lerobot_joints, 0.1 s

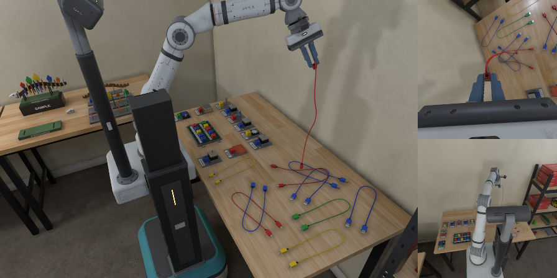R joints 115 24 60 -13 72 -94, -255 -571 521, -37 -29 -89, 26 88 -39, 12. Torso joints 497. Base. Camera -989 101 910, 76 -27 -60, -38 -92 -7
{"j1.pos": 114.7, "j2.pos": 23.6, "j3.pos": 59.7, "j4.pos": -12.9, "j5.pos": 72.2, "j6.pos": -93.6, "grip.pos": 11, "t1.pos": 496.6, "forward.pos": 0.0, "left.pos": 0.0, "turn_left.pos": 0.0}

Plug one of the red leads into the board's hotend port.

{"j1.pos": 113.2, "j2.pos": 22.2, "j3.pos": 62.3, "j4.pos": -14.1, "j5.pos": 71.5, "j6.pos": -91.6, "grip.pos": 0, "t1.pos": 496.7, "forward.pos": -0.1, "left.pos": 0.0, "turn_left.pos": 0.0}
